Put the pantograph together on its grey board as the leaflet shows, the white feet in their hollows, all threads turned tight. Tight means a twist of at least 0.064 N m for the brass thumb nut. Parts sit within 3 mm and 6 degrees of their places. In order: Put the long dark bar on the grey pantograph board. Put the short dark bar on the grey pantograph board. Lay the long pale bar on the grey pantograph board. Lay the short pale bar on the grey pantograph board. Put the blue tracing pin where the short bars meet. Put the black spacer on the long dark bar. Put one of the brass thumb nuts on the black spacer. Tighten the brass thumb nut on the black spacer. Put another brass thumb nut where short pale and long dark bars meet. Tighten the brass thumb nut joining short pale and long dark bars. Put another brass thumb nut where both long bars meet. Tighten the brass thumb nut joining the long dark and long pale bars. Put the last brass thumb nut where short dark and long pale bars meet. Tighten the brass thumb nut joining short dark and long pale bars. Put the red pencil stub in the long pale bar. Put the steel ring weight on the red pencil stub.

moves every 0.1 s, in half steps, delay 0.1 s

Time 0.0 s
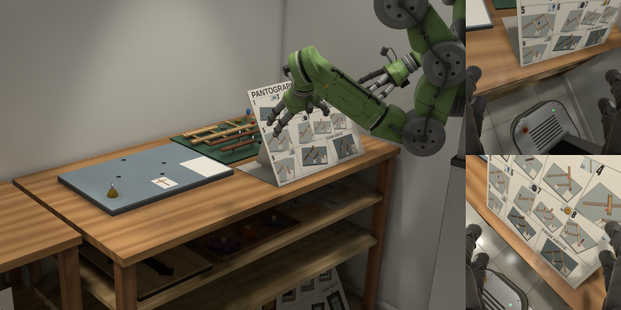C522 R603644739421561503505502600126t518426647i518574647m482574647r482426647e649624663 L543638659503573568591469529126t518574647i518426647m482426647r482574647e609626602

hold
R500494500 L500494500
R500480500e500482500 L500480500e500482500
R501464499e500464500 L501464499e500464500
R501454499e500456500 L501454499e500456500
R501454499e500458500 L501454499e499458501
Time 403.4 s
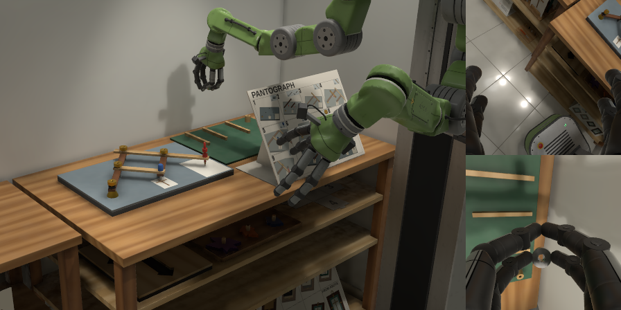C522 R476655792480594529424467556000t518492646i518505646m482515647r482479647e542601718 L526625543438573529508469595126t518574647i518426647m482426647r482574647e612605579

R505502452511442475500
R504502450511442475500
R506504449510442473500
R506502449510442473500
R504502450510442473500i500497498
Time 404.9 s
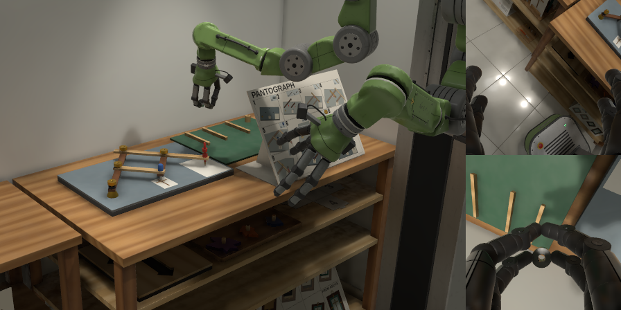C522 R479659751501594534460531414000t518492646i518505646m482515647r482479647e547610696 L526625543438573529508469595126t518574647i518426647m482426647r482574647e612605579

R505502452500442470500
R505502452498444471500
R504504450498444469500
R504504450496442470500
R505504452496442470500
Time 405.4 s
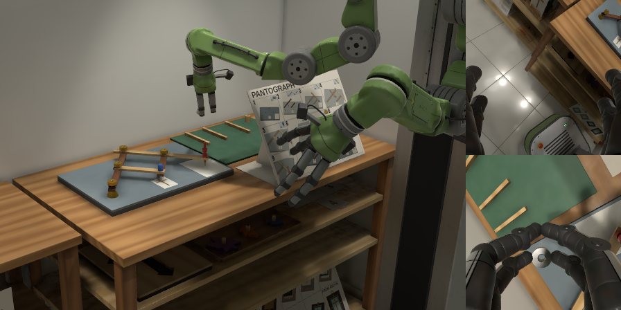C522 R480660738508593536521534408000t518492646i518505646m482515647r482480647e548610691 L526625542438573529508469595126t518574647i518426647m482426647r482574647e612605579

R505502452496444470500
R505502452494446470500
R505502454493448473500
R505502460493452475500t500503499i500496498
R503504465494460477500
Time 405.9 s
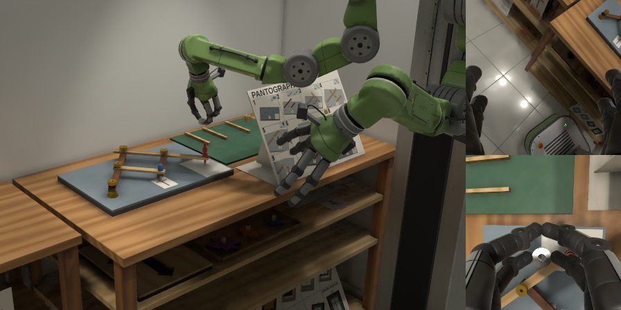C522 R481661725514592538572517433000t518492646i518505646m482515647r482480647e547611686 L526625542438573529508469595126t518574647i518426647m482426647r482574647e612605579

R503512472494468481500
R503520478495474487500t500502499i500496499
R504530486497482491500
R503534490498490494500
R502528495
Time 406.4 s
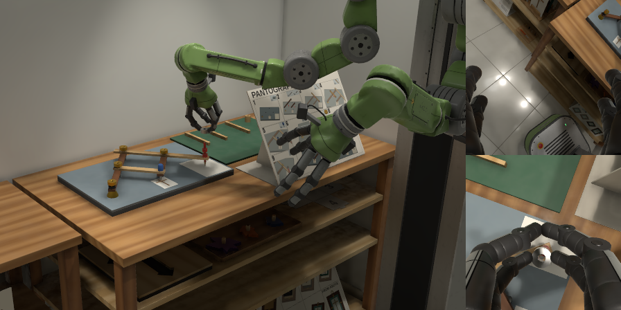C522 R481665718518591538590501457000t518492646i518505646m482515647r482480647e546612684 L526625542438573529508469595126t518574647i518426647m482426647r482574647e612605579

R502516499
R503506501
hold
hold
R502498499
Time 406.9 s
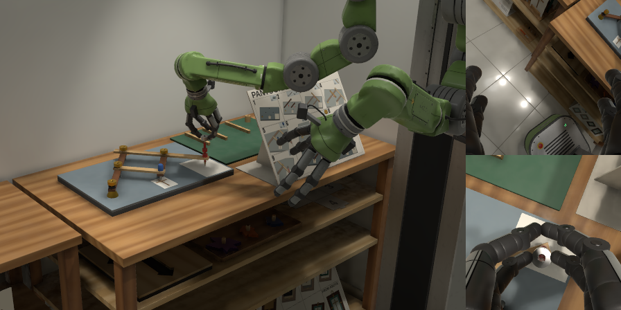C522 R481670717518591538591500458000t518492646i518505646m482515647r482480647e546613684 L526625542438573529508469595126t518574647i518426647m482426647r482574647e612605579

hold
R500502500
R500508500501500502500
R503512501
R504512501
R502510499
R502512499
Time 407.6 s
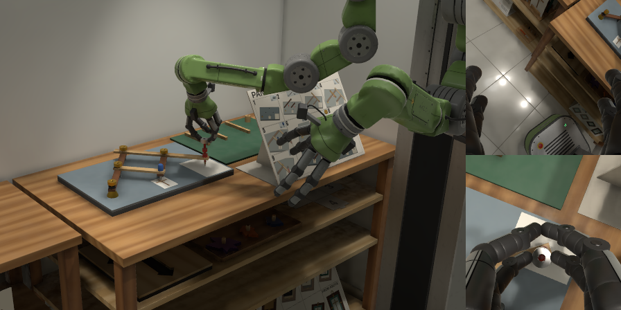C522 R481673717518591539591500458000t518492646i518505646m482515647r482480647e547614684 L526625542438573529508469595126t518574647i518426647m482426647r482574647e612605579

R502514499
R503516501i500497498
R503514501
R503508501
R502504499
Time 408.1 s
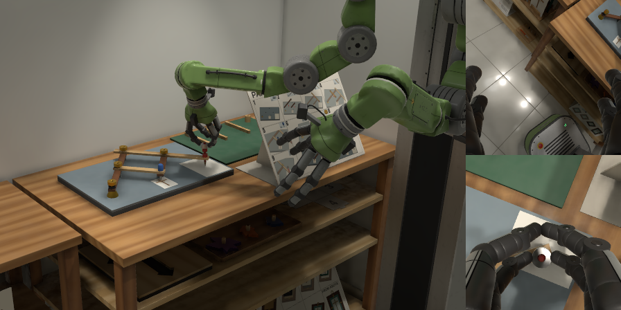C522 R481677717518591539591500458000t518492646i518505646m482515647r482480647e547615684 L526625542438573529508469595126t518574647i518426647m482426647r482574647e612605579

hold
hold
hold
hold
Ri500497499
Rt500497500i500503500m500498498r500504498
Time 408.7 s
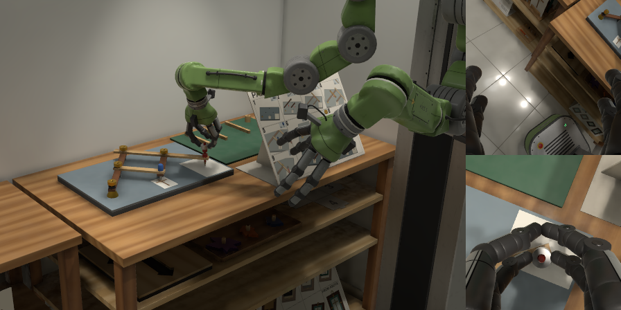C522 R481677717518591539591500458000t518492646i518505646m482515647r482480647e547615684 L526625542438573529508469595126t518574647i518426647m482426647r482574647e612605579

Rt500488501i500514501m500505499r500499499
Rt500484501i500519501m500509500r500496499
Ri500517501m500509500r500495500
Rt500493500r500496500
Rm500503500
hold
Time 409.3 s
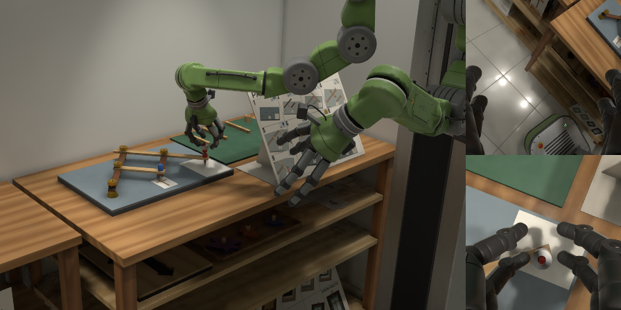C522 R481678717518591539591500458031t518476647i518523647m482524647r482475647e547615684 L526625542438573529508469595126t518574647i518426647m482426647r482574647e612605579

hold
hold
R503488501
R503478501t500497500i500503500m500503500r500498500
R502460499t500492500i500508500m500508500r500492500
R502442499
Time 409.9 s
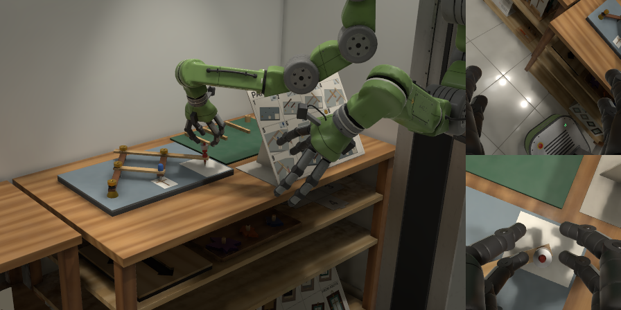C522 R481674717517591539591500458036t518474647i518526647m482526647r482474647e547615684 L526625542438573529508469595126t518574647i518426647m482426647r482574647e612605579

R502424499
R503416501
R503420501
R502430499
R502444499
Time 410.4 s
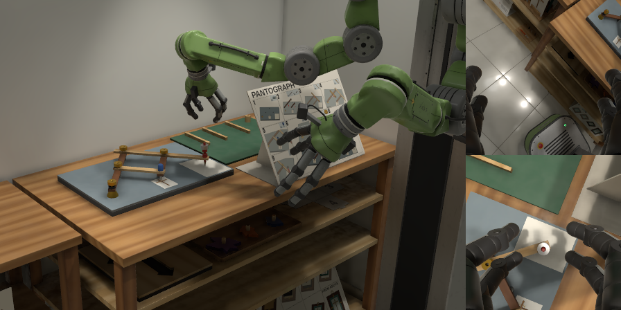C522 R481654717517591539591501458049t518467647i518533647m482533647r482467647e547608684 L526625542438573529508469595126t518574647i518426647m482426647r482574647e612605579

R501456502
R503470501
R502482499
R502492499
R503496501
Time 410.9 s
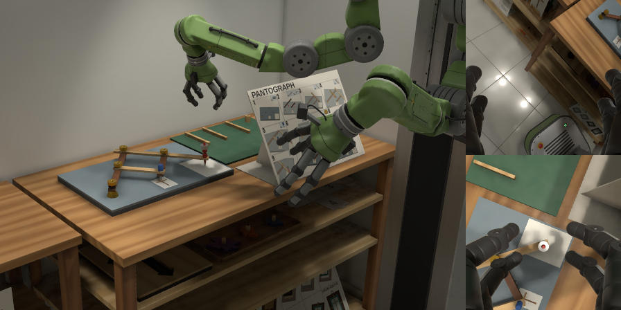C522 R481645717517591539591501458049t518467647i518533647m482533647r482467647e546603684 L526625542438573529508469595126t518574647i518426647m482426647r482574647e612605579

hold
hold
hold
hold
hold
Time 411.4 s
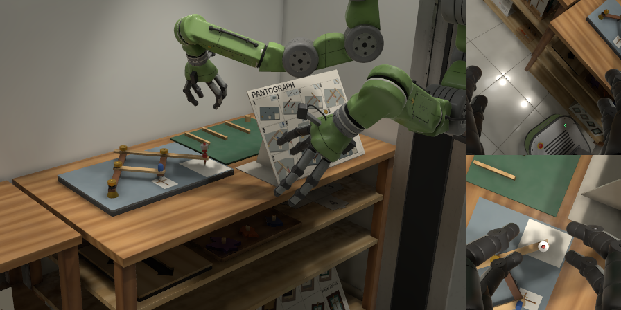C522 R481645717518591539591500458049t518467647i518533647m482533647r482467647e545603684 L526625542438573529508469595126t518574647i518426647m482426647r482574647e612605579

hold
hold
hold
hold
hold
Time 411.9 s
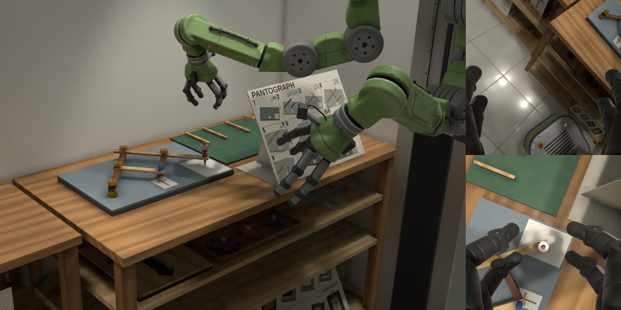C522 R481645717518591539591500458049t518467647i518533647m482533647r482467647e545603684 L526625542438573529508469595126t518574647i518426647m482426647r482574647e612605579

done
